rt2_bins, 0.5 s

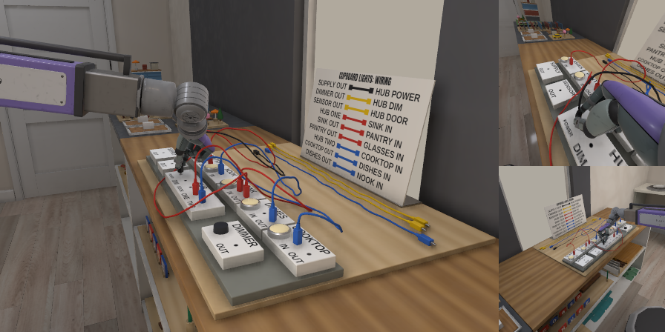R 586 -66 922, -31 41 -86, 86 50 -7, 0, tips 14 40 122, 16 61 122, 7 33 71, -8 29 64, -17 31 57. Base. Camera 224 -963 1212, 51 81 -30, 84 -54 -1

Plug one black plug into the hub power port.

0 127 129 128 79 84 136 255 128 129 127 128 128 128 128 128 128 128 128 128 128 128 128 128 128 128
